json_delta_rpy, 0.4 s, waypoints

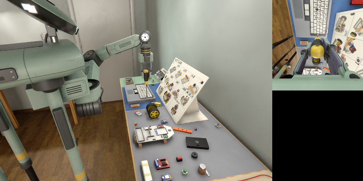R 647 141 195, 0 0 -100, 94 -33 0, 31. Base. Camera 125 -665 555, 43 79 -44, 86 -50 -5

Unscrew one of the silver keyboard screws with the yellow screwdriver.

{"arm": {"position": {"x": 2.9, "y": -0.2, "z": 1.1}, "rotation": {"roll": 0.1, "pitch": 0.0, "yaw": -55.1}, "grip": 0.18}, "base": {"forward": 0.1, "left": -0.1, "turn_left": 0.0}}
